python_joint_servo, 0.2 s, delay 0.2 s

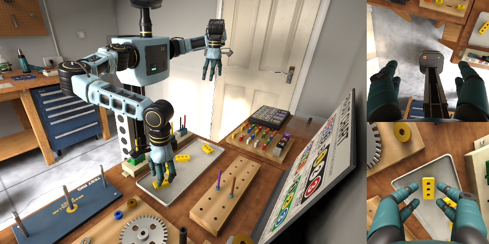R joints 73 76 -84 86 -94 79 44, 460 -475 48, 0 0 -100, -83 56 0, 34, tips 19 -25 131, 19 25 131, -19 25 131, -19 -25 131. L joints 102 31 -81 106 -75 102 -13, 407 68 262, 0 0 -100, 0 -100 0, 112, tips 19 66 131, 19 -66 131, -19 -66 131, -19 66 131. Torso joints 748. Base. Camera 738 -850 482, -42 78 -46, 88 48 2
right.servo_j([1.269, 1.331, -1.470, 1.499, -1.632, 1.375, 0.770])
right.gripper.move(0.034)
right.move_thumb(0.019, -0.025, 0.131)
right.move_index(0.019, 0.025, 0.131)
right.move_middle(-0.019, 0.025, 0.131)
right.move_ring(-0.019, -0.025, 0.131)
left.servo_j([1.786, 0.537, -1.409, 1.847, -1.316, 1.778, -0.220])
left.gripper.move(0.112)
left.move_thumb(0.019, 0.066, 0.131)
left.move_index(0.019, -0.066, 0.131)
left.move_middle(-0.019, -0.066, 0.131)
left.move_ring(-0.019, 0.066, 0.131)
torso.move(0.748)
base.move(0.000, 0.000, 0.000)

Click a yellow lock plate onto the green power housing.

right.servo_j([1.244, 1.328, -1.481, 1.496, -1.633, 1.331, 0.771])
right.move_index(0.019, 0.024, 0.131)
left.servo_j([1.785, 0.537, -1.409, 1.846, -1.316, 1.778, -0.221])
